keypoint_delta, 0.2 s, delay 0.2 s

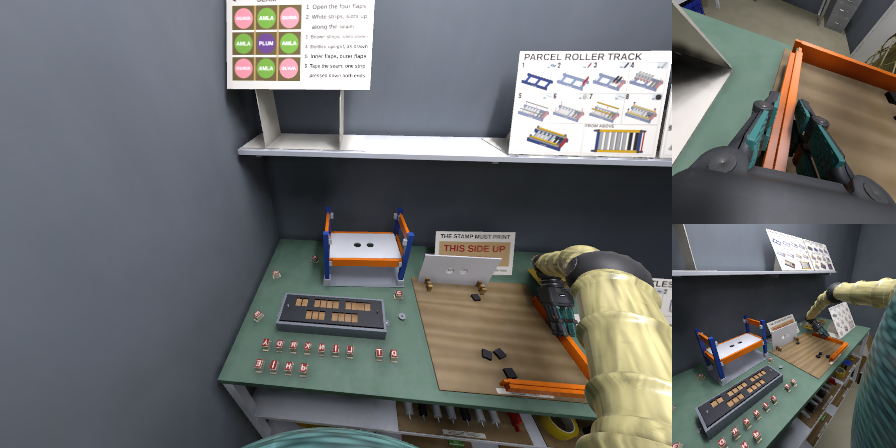R 800 763 423, -6 57 -82, -100 0 8, 22. Base. Camera 805, 0 58 81, 100 0 0

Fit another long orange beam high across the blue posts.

R494436499487503504512504504 B500500500
